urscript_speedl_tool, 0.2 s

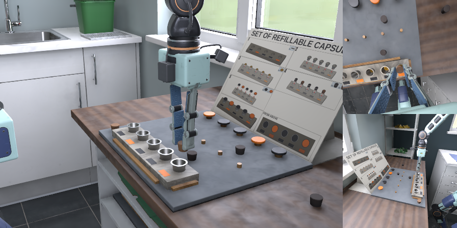R 24 320 746, 0 100 0, 56 0 -83, 23. Camera 424, 0 34 94, 100 0 0

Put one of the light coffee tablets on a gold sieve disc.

speedl(in_tool([-0.027, -0.001, 0.049, 0.00, 0.00, 0.00]), a=5)
rq_move(212)
